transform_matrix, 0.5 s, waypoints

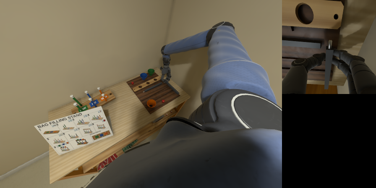R 652 -716 59, -24 0 -97, 2 -100 0, 14, tips 0 -19 176, 15 17 178, -15 18 178. Base. Head -31 53. Camera 120 -50 868, 51 -31 -80, -52 -85 0
matrix: 0.971 0.019 -0.238 0.652 0.019 -1.000 -0.001 -0.716 -0.238 -0.004 -0.971 0.059; gripper: 0.014; thumb: 0.000 -0.019 0.176; index: 0.015 0.017 0.178; middle: -0.015 0.018 0.178
base: 0.000 0.000 0.000
head: -0.548 0.923

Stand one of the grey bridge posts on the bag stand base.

matrix: 0.959 -0.139 -0.247 0.646 -0.133 -0.990 0.044 -0.698 -0.251 -0.009 -0.968 0.216; gripper: 0.000; thumb: 0.000 0.004 0.165; index: 0.015 -0.002 0.171; middle: -0.015 -0.001 0.171
